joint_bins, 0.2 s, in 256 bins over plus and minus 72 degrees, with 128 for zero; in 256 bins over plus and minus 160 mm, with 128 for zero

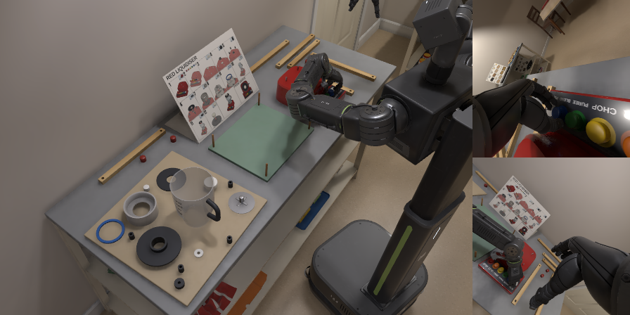R joints 145 52 -109 114 106 -72 41, 449 -156 1286, 0 0 -100, 94 35 0, 81, tips 13 -10 103, 18 89 104, 3 90 105, -11 90 102, -24 88 86. L joints 69 5 -84 68 95 -55 -62, 508 -133 908, 19 -8 -98, 37 93 0, 26, tips 13 -20 105, 20 -58 105, 5 -59 105, -8 -34 51, -19 -34 46. Torso joints 763. Base. Camera -378 1042 2051, 54 -40 -74, -61 -79 -1

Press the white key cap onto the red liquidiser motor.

128 128 128 128 128 128 128 255 128 128 128 128 128 128 128 128 128 128 128 128 128 128 128 129 130 128 133 127 127 132 81 128 128 128 128 128 128 128 128 128 128 128 130 128 128 129 128 128 128 128
